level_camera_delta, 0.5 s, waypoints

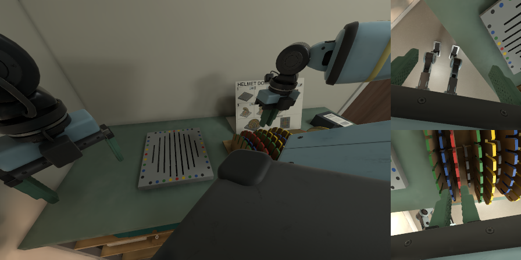R 256 284 379, 0 100 -1, 97 0 24, 16. L -219 240 147, 0 100 0, 66 0 75, 110. Base. Head -49 40. Camera 520, 0 64 76, 100 0 0

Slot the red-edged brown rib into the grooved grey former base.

R506565493499507500500 L500500500 B500500500
